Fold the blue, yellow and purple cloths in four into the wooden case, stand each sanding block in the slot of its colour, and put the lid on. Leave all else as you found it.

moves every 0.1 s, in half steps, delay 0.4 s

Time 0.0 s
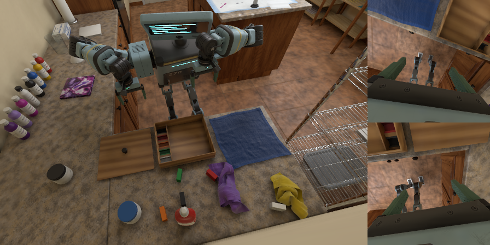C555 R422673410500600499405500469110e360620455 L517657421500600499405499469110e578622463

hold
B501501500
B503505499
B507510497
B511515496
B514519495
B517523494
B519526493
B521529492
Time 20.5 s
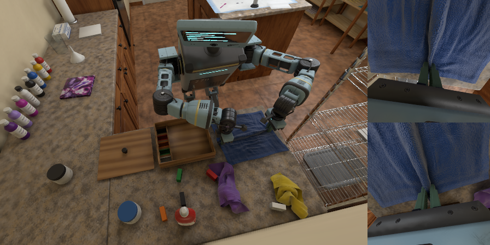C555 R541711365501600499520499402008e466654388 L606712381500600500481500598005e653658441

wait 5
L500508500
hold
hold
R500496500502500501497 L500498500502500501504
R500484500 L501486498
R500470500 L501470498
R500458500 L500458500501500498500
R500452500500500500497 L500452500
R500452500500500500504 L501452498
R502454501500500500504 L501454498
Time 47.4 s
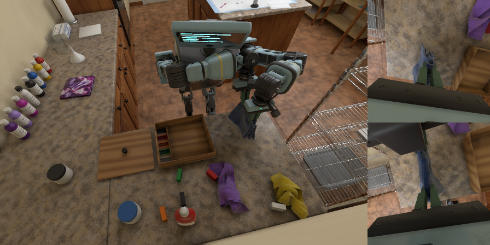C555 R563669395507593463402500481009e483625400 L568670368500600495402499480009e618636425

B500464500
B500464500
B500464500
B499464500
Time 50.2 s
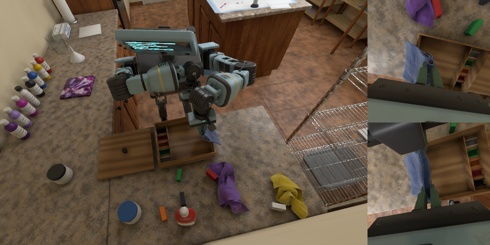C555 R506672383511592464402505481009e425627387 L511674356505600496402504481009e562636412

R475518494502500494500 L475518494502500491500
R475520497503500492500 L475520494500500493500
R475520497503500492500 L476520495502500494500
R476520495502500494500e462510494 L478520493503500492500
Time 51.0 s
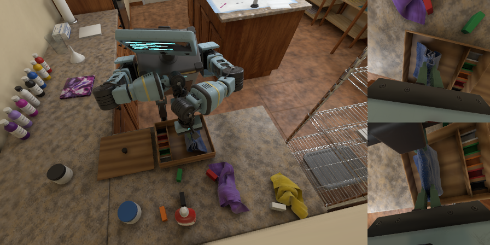C555 R495680381521592467403516481009e408634382 L500682354516599499403515480009e548639407

R480524497502500494500 L479524495503500492500e462506494
R478524496502500494500 L479522495503500492500
R478524496500500493500 L479522495502500494500
R480524497502500494500 L479524495502500494500
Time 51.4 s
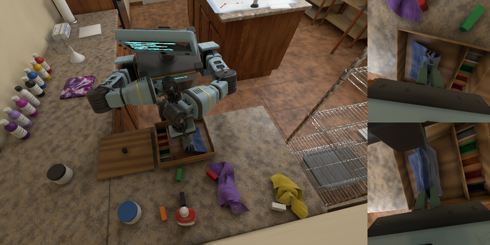C555 R489685380526591467404521481009e400638380 L495687353521598501404521481009e540641405

R480524497502500494500 L479524495502500494500
R480526497503500492500 L481526496502500494500
R481526499503500492500 L484526495503498492500
R486528499502500494500 L487528498502500494500
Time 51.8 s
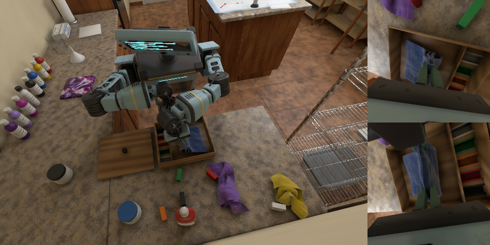C555 R485691379531590468405526481009e393643380 L490692352526597504405526481009e532643403

R488532499501500496500 L490530497499500494500
R493532500e487514500 L494532498499500494500
R494532501500500497500 L494532498e489528494
R497526500501500496500 L497526498500500497500
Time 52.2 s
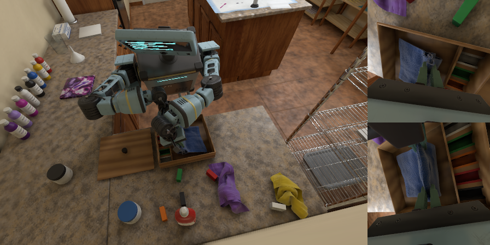C555 R481696378535589470407531482009e386648380 L486698351530595506407531481009e524647402

R499520502 L500520497
R499510502
hold
L501506498
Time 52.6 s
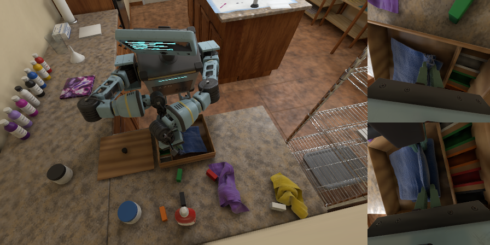C555 R479704378538588470408534482009e382653380 L484705351533594506408534481009e521653401

hold
R502500501 L501504498
R503490502 L506492499
R509476502500500503500 L510478500499500502500
R516458505 L517462500496502502500
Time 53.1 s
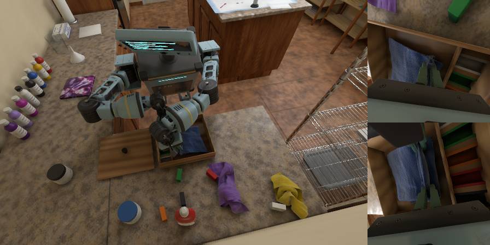C555 R479705378538587469408534482008e382654380 L484706351533594506408534481009e520654401

R521446505500500503500 L520446503496502502500
R521440505499498504500 L522440504495502504500e530458507
R521438505499498504500e529454504 L522440504495502504500e526446512
R522438504499500504500 L522440504496500505500e526454512
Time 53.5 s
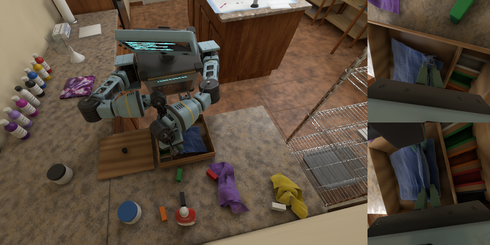C555 R480701378537588469407533482009e383652380 L485703351533594506408533481009e522653401

R524438505499500504500 L523440502496500505500e522452514
R525442506499500504500 L528444503496502505500e525452516
R528442506499500504500 L529442504495502504500e528458516
R532446507 L532446507e530466517
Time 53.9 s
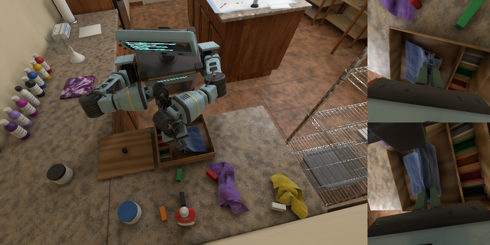C555 R485688379535589469406530481009e389645380 L490690352530595502406530481009e528644403

R537448507 L536448505496502502500
R538452509 L541452505
R543454509 L544454508
R547456510 L548458508497502500500
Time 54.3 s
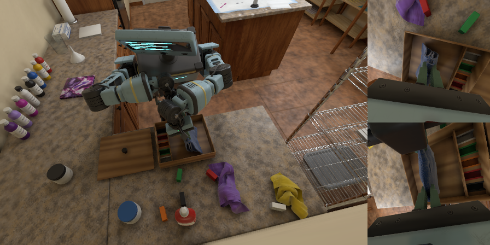C555 R490676380531590468405526481009e396636381 L496678353527596499406527481009e534635406

R550462510 L551462508
R553468509 L556470509496502499500
R556472512 L557476510e549480524
R559480511501500496500 L562482511497502498500e547486520
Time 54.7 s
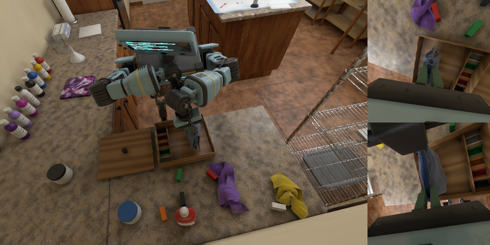C555 R499666382531590468405526481009e406630383 L505668354527596498405526481009e541629410

R560486512502500494500 L563488512499502494500e546494519
R562494514503500492500 L563498512501502496500e544496518
R563500512502500491500 L564502510501502496500
R563504512502500491500e546502515 L564504510499502494500
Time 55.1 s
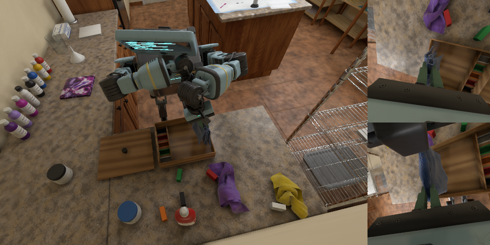C555 R511660384531590468405526481009e418626386 L517661357528596497406527481009e550625414

R560504512502500491500 L562504511499502494500
R543502509 L550504510501502496500
L537504507
L519502501500502500500
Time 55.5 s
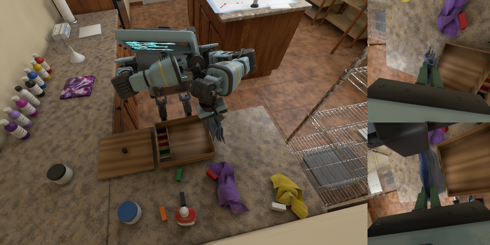C555 R525659387535589469406530482009e430626389 L530661360532595498407531481009e560624418

L508502499
hold
hold
hold
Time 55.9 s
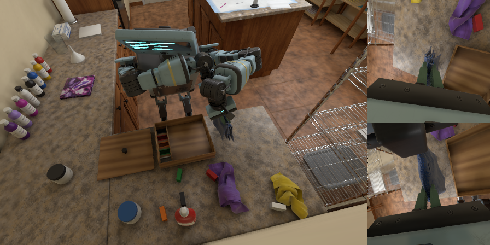C555 R533660389536588470407532481009e437627392 L540661362536593499409535480009e567625421

hold
hold
hold
hold
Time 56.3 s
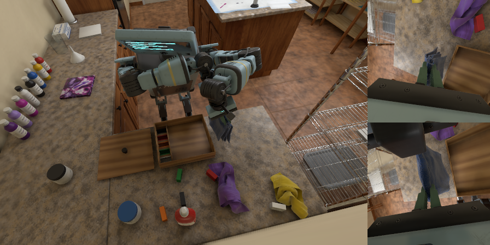C555 R533660388536588470407531481009e438627392 L540661362537593499409536480009e567625421

hold
hold
hold
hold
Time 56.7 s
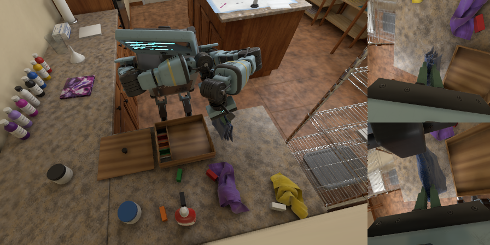C555 R533660388536588470407531481009e438627392 L540661362537593499409536480009e567625421

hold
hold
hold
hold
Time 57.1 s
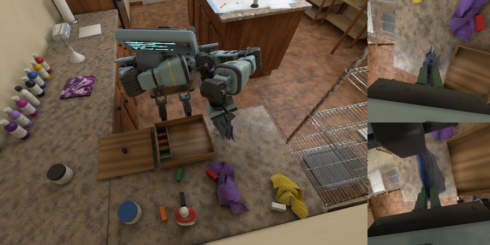C555 R533660388536588470407531481009e438627392 L540661362537593499409536480009e567625421

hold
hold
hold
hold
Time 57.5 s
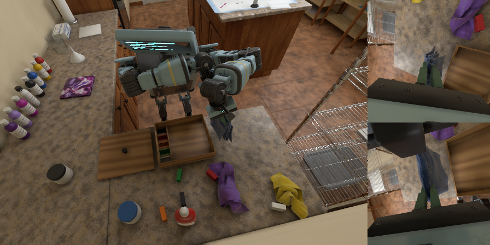C555 R533660388536588470407531481009e438627392 L540661362537593499409536480009e567625421

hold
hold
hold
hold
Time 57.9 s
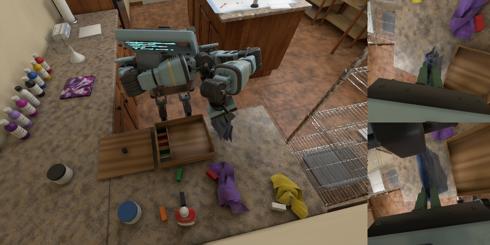C555 R533660388536588470407531481009e438627392 L540661362537593499409536480009e567625421

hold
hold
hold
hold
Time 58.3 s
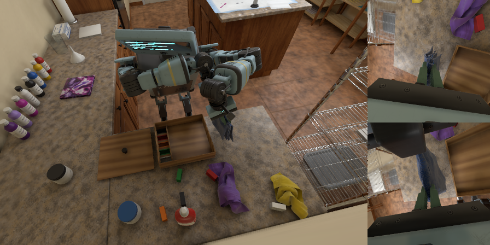C555 R533660388536588470407531481009e438627392 L540661362537593499409536480009e567625421

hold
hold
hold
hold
